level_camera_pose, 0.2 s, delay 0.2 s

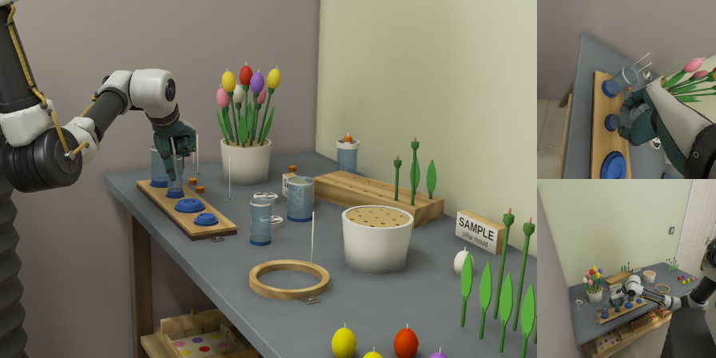R -194 454 1568, 13 99 0, 9 -1 100, 24, tips 13 27 123, 24 65 125, 6 67 125, -10 44 55, -22 42 51. Base. Camera 523, 0 29 96, 100 -1 0
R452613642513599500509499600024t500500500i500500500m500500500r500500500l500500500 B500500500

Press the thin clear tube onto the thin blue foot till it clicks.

R452615642513599500509499600036t500492500i501509500m500508500r500499502l501499502
